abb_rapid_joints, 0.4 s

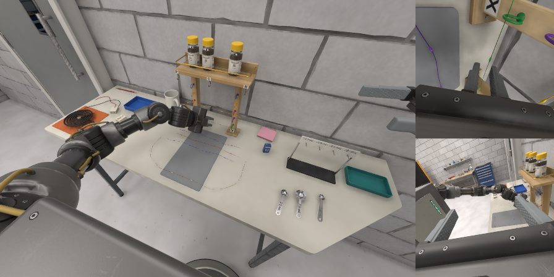R joints 58 44 -13 111 -66 40 -95, 463 -175 406, -8 99 -7, 99 7 -9, 110. L joints 50 42 -53 92 -38 -29 -1, 698 235 55, 72 -36 -59, 62 -4 79, 20. Torso joints 729. Camera 125 29 576, 64 25 -72, 36 -93 0
T_ROB_R: MoveAbsJ [57.9,44.4,-13.1,111.2,-65.5,40.1,-94.6], vmax, fine, tool0;
T_ROB_R: g_MoveTo 110.0;
T_ROB_L: MoveAbsJ [50.3,41.8,-52.5,92.4,-37.6,-28.9,-1.4], vmax, fine, tool0;
T_ROB_L: g_MoveTo 20.0;
Set_torso [729.2];

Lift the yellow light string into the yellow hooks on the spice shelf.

T_ROB_L: MoveAbsJ [46.8,49.1,-49.9,106.6,-37.1,-32.9,2.8], vmax, fine, tool0;
